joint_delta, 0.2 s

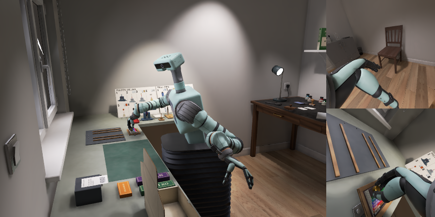R joints 20 72 -20 135 79 -130 148, 409 -368 43, 0 0 -100, 62 -79 0, 11, tips 12 27 104, 20 51 106, 5 50 106. L joints -40 7 77 138 55 -118 147, -47 628 116, 22 52 -82, 91 -42 -2, 81, tips 13 10 103, 18 -89 104, 3 -90 105. Torso joints 170. Base. Camera 315 1463 649, -8 -97 -24, -100 9 -2

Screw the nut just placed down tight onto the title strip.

R415527570514393695260502t501500500i500502500m500502500 L499499501500500502499500t500500500i500500500m500500500 B500500500
